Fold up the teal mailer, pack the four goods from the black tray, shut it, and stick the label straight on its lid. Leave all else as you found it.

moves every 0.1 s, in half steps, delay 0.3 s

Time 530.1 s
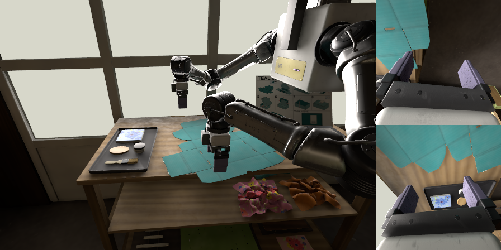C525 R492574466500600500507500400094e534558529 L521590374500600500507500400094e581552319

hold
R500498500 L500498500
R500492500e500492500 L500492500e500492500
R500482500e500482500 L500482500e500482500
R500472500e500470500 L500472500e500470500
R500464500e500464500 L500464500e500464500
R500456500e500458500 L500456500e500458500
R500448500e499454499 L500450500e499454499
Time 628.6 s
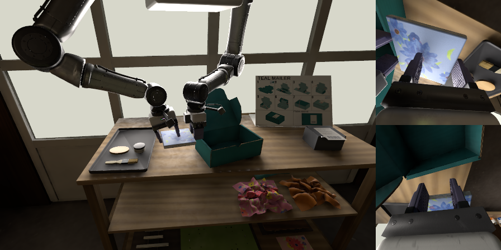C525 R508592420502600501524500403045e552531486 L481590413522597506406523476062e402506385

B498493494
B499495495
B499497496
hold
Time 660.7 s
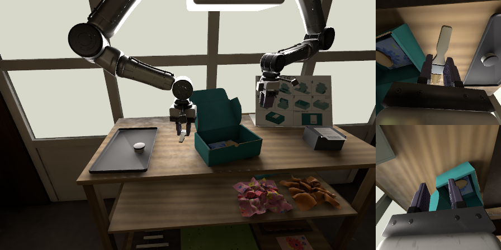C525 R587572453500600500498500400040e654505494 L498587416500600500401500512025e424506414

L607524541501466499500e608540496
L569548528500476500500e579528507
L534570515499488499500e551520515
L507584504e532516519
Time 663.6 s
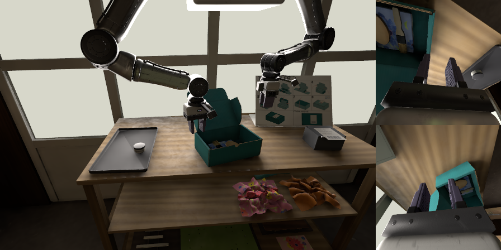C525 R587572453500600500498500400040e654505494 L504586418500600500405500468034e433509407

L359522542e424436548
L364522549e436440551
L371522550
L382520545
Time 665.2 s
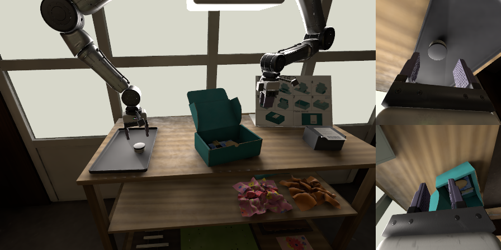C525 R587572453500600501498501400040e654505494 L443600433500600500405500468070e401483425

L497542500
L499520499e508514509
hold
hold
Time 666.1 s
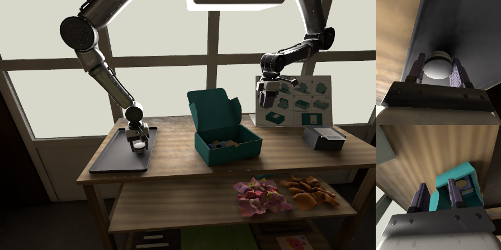C525 R587572453500600501498501400040e654505494 L442617435500600500405500468050e409496427

L501392496
L524380485
L556388471
L593426452e502490476
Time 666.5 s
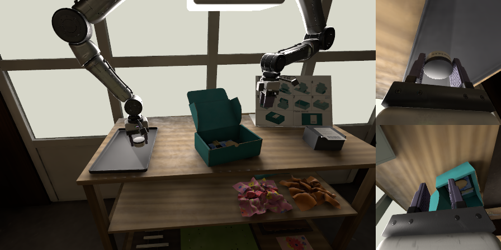C525 R587572453500600500498500400040e654505494 L442606435500600500405500468050e405491426

L615466438e532536464
L631490431
L633498433
L634500445
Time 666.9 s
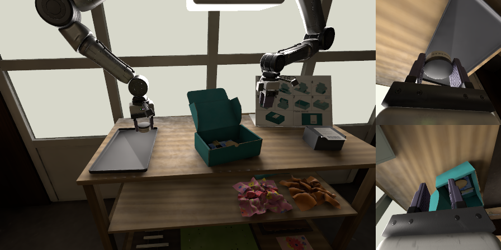C525 R587572453500600501498501400040e654505494 L455587428500600500405500468050e399480423

L639500462e588576453
L644500485e595578466
L644500508e604578477
L641500527e610574487
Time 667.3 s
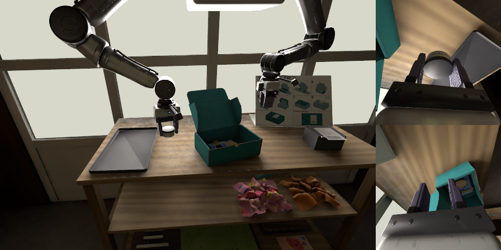C525 R587572453500600500498500400040e654505494 L483587416500600500405500468050e413493412

L638500539e615570497
L638502544e620566506
L638502544e626560512
L635502544e626550517
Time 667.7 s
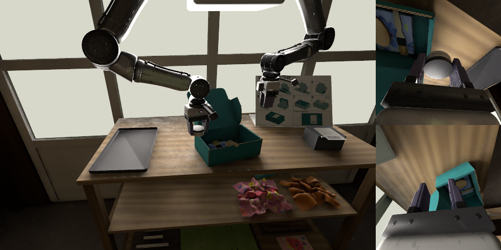C525 R587572453501600500498500400040e654505494 L512587419500600500405500468050e434509407

L627508541e623540523
L594532531e597528525
L559558521e569518528
L525576509e541512525
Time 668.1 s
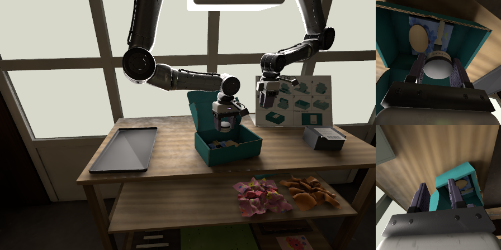C525 R587572453501600501498501400040e654505494 L540588428500600500405500468050e459521409

L507580502e528510523
L499576499e520510520
L497564500499500499514
L499542501
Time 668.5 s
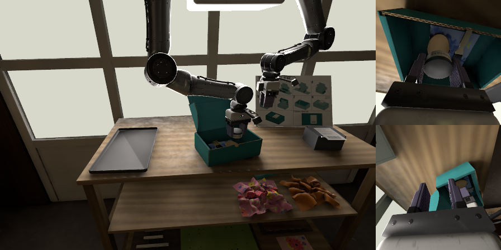C525 R587572453501600501498501400040e654505494 L551600432500600501405500468050e476526415

L499520499
L499506499
hold
hold
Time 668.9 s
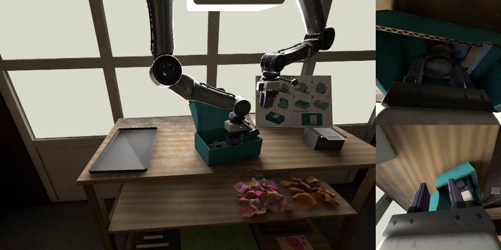C525 R587572453500600501498501400040e654505494 L551611432500600500405500468057e480527418

hold
hold
R487492507497498500500 L500482500
R472484514494494500500 L500460500
R446470528490490498500 L500428500
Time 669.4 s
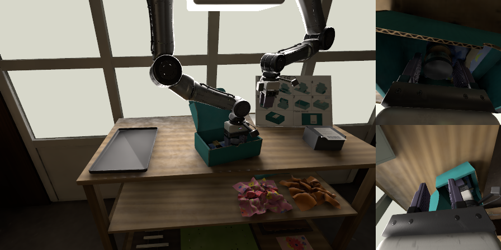C525 R587572453500600500498501400040e654505494 L551612432500600500405500468064e480527419

R427460537486488497500 L496408499500500500530e469490477
R410452545483486497500 L475402494501500499500e448486475
R406452550482484498500 L446416485501500496500e424480473
R402458551482484498500 L414452475503500492500e397470474
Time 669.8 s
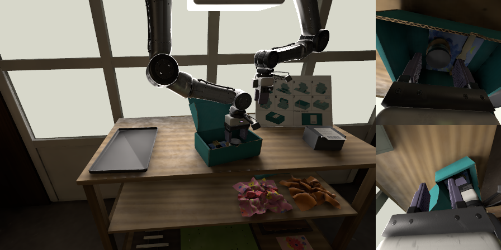C525 R580567456501600495503495400040e650507498 L551601432500600500405500468064e477526416

R400468552483484497500 L392488469504500490500e379462481
R397480552483486497500 L379508467506500489500e371454488
R396488554484486498500 L379510467504500487500e374448494
R396494554486488500500 L382510467504498487500e381440498
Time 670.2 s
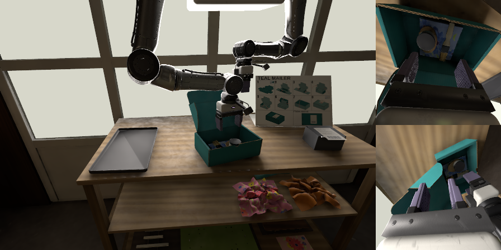C525 R560558466504598483514483402040e633511510 L539587429505600501405505468081e462522410

R396496556487488498500 L383512469503500489500e392436504
R396498554486488497500 L399522473502500490500e418446507
R402502551487488498500 L424534479503500492500e449464508
R420516538489490500500 L459546487
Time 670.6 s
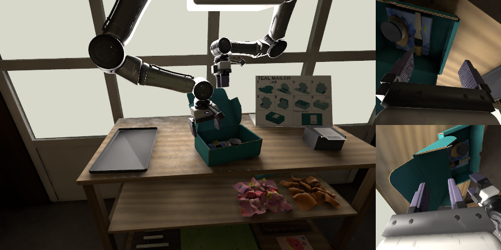C525 R539556477508596473523472407040e613511520 L514589422513599505406514468094e437512408

R445532520492494500500 L486550494
R476548498 L501542501
R499556484 L501528501
R507554479 L499518499
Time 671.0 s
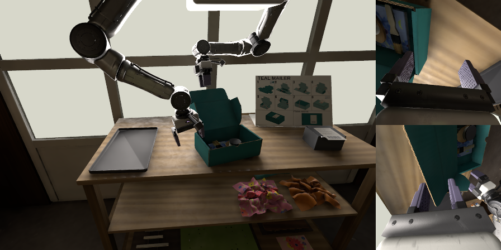C525 R520558486512593465530463412040e594510525 L500597418518598507407519468094e425504410

R507540482500500500460 L500516500
R510516476 L499516499
R513498468
R512492475
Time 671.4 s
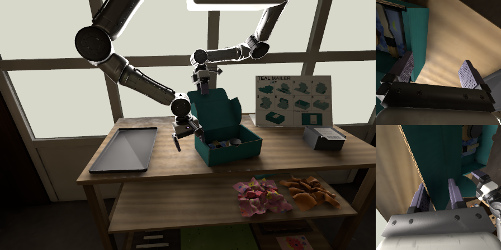C525 R519568483512593464530462412040e591513521 L501602418519598507407520468094e428506410

hold
hold
R501502501503500500500
R500508503518500507500
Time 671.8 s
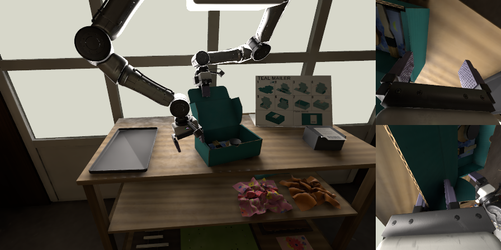C525 R520569478512593465530462412021e592514518 L501602418521598507408522468094e428506410

R500516506537500512500
R500526506558500519500
R500534503573500524500
R501538499582500527500
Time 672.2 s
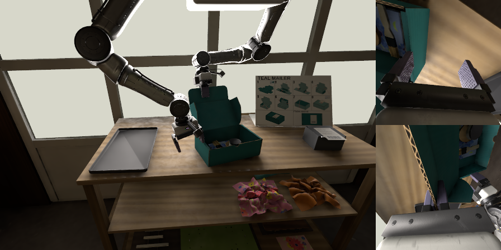C525 R520569478510595471531469410003e592515518 L501602418521598507408522468094e428506410

R503540494582500527500e479524462
R504540493582500527500
R504536490582500527500e488542422
R506534489582500527500e511552391
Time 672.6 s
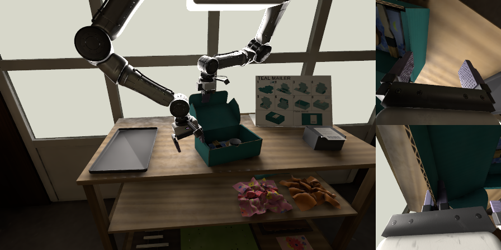C525 R520576479493598521532522408003e592517515 L501602418521598507408522468094e428506410

R504530487577500525500e522550376
R506524489565500521500e519536387
R506518489549500516500e511524411
R506512492527500507500e505512448
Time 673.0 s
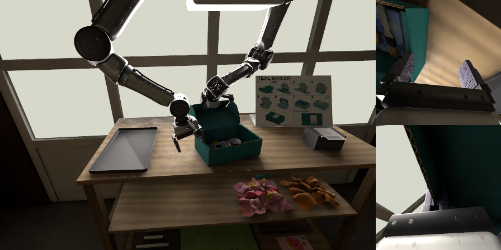C525 R520583478476568569522573436003e590525500 L501602418521598507408522468094e427506410

hold
hold
R504500496
R503494497486500494500e524502493
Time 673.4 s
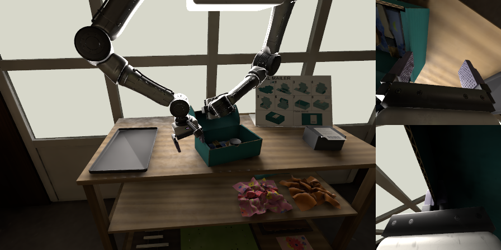C525 R521586476470542586514591460003e593530482 L501602418521598507408522468094e428506410

R503486497468502490540
R503474500447502482540
R501462501434500478540
R501452499425500475540
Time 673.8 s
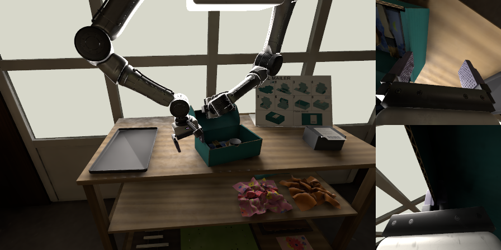C525 R521585476471548583516588455003e594530482 L501602418521598507408522468094e428506410

R501448496428500475540
R503452492444500482540e505494523
R504462490461500488540
R504478493480500494540
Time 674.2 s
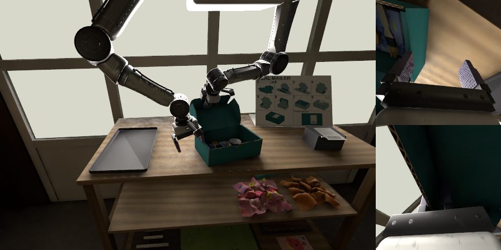C525 R521577476482584551528554421017e602529487 L501602418521598507408522468094e428506410

R503492497494500497540
R503500500499500499540
R501500499500500500536
hold
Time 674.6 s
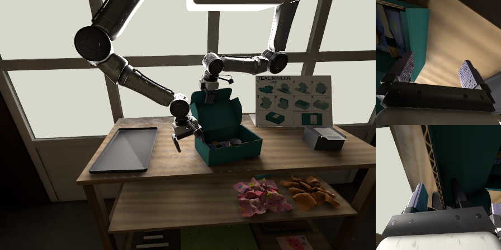C525 R521570475489595530531532410053e603528490 L501602418521598507408522468094e428506410

hold
R501500501
hold
L500510500
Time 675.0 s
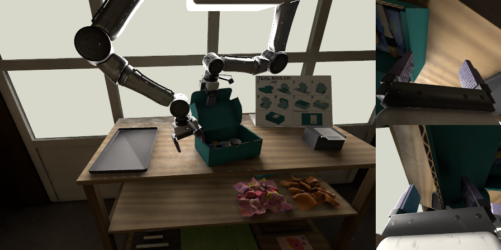C525 R522570474489595530531532410089e603528490 L501602418521598507408522468094e428506410

L501510499
R501502499493500496500
R504502493477502491500 L503512497
R507500487455502485500
R510496479431500478500
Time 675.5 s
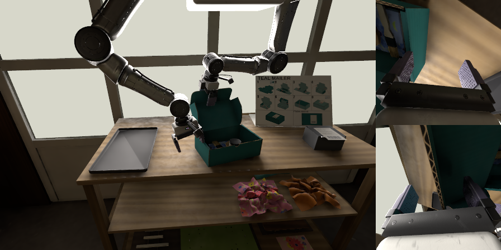C525 R521570475489595529531531410094e603528490 L501602418520598507408522468094e428506410

R512494475416500473500
R510490473413500470500
R510498476428500478500
R510516473456500487500
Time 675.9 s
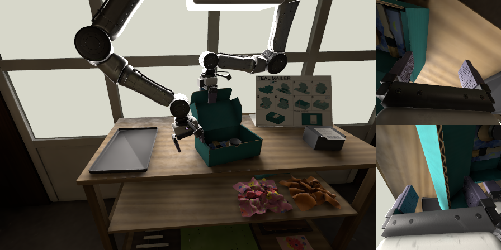C525 R523570471502600493532493406094e603528490 L501602418521598507408522468094e428506410

R515518463483500494500
R518492449
R524468435500500500500
R527458424
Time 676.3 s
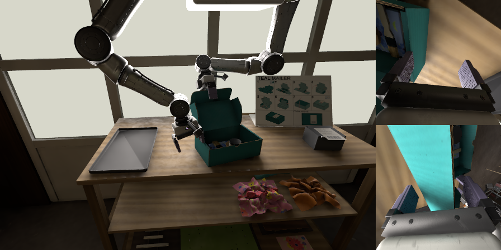C525 R525571466516587453528450418094e599529488 L501602418521598507408522468094e428506410

R531464417e520502486
R532474410e519500488
R534490411
R532502407
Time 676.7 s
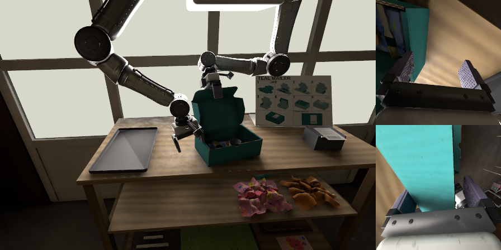C525 R529565453516587453528450418094e603530482 L501602418521598507408522468094e428506410

R531518414503500500500
R527534427510500502500
R521546444515500504500
R516544462517500506500
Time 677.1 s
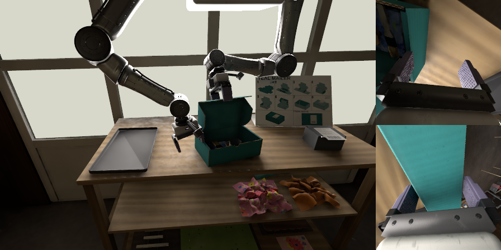C525 R535564434516587453528451418094e607530477 L501602417521598507408522468094e428506410

R510532479514500506500
R506516492
hold
hold
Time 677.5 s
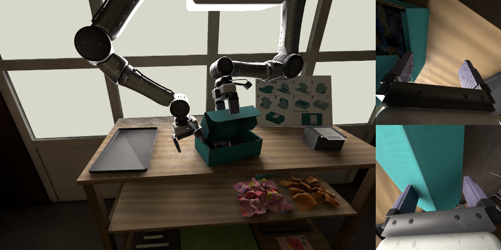C525 R539572424513592463530461413094e610531469 L501602417521598507408522468094e428506410

hold
hold
hold
R504502499
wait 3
R503516497514500503482
R503532497531500509472
R504538496544500513500
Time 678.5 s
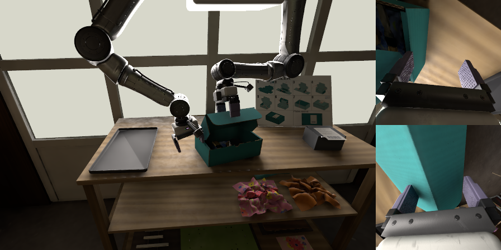C525 R539573424512593464530463412094e611531469 L501602417521598507408522468094e428506410

R504536496549500516462
R504534496553500518500
R503532497556500518500
R503528500556500518500e483502477
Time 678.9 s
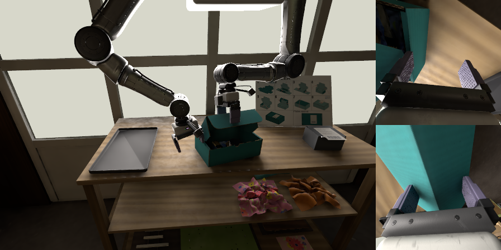C525 R539578423506598482532481407087e611531467 L501602417521598507408522468094e428506410

R503524503552500516500
R500516506532500510500
R501506504513500504500
R501500504501500501497
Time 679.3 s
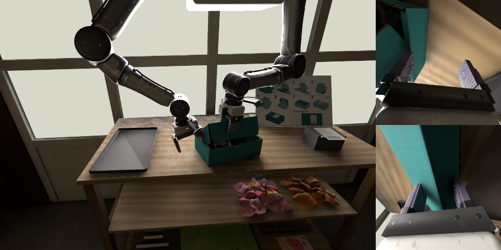C525 R540585423493598521532522408056e609531461 L501602417521598507408522468094e428506410

R501500501500500500496
R503502500500500500509
hold
hold
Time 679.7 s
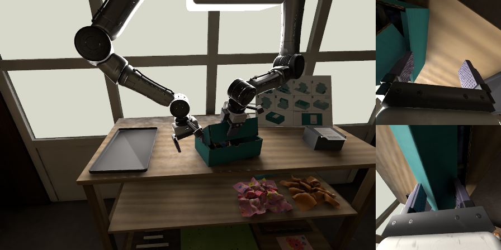C525 R539586423488593534530537412056e607531459 L501602417521598507408522468094e428506410

hold
hold
hold
R503510497511500503497
